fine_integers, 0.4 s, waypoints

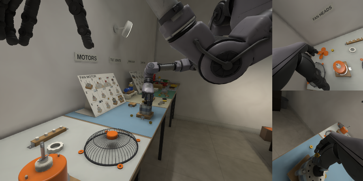R 331 -433 105, 1 -1 -100, 9 100 0, 15, tips 16 34 123, 22 62 124, 5 64 125, -12 41 58, -28 39 53. L 602 157 394, 0 0 -100, -100 0 0, 96, tips 15 12 123, 26 -105 124, 5 -106 125, -16 -106 122, -40 -102 103. Base. Camera 468 399 360, -5 -98 -20, -100 4 5
33084,-43287,10502,1473,31290,-79,1451,1649,3390,12334,2184,6236,12439,500,6446,12490,-1157,4119,5827,-2752,3933,5343,60216,15673,39397,-22213,22210,4,9600,1502,1197,12309,2592,-10541,12444,500,-10618,12530,-1612,-10638,12166,-3972,-10202,10318,0,0,0

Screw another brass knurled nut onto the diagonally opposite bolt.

33182,-43204,10579,-6947,30601,22,0,1613,4623,11994,2186,5805,12359,500,5832,12290,-1150,4074,6071,-2722,3814,5556,60244,15719,39419,-22216,22219,0,9600,1500,1195,12310,2592,-10540,12445,500,-10616,12531,-1612,-10638,12166,-3972,-10201,10319,5,-8,0
